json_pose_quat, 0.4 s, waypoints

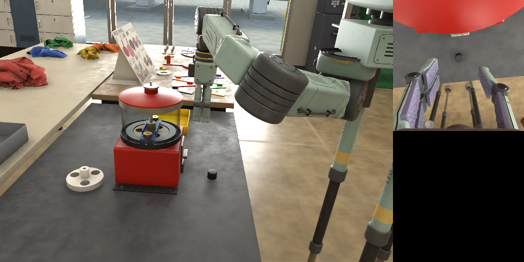R 562 -74 218, 0 0 -100, -11 -99 0, 60. Base. Camera 568 794 554, 1 -91 -42, -100 -4 6
{"arm": {"position": [0.562, -0.074, 0.218], "rotation": [0.000, 0.998, -0.056, 0.002], "gripper": 0.060}, "base": [0.000, 0.000, 0.000]}

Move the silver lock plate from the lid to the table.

{"arm": {"position": [0.641, -0.078, 0.318], "rotation": [0.001, 0.998, -0.070, 0.001]}}
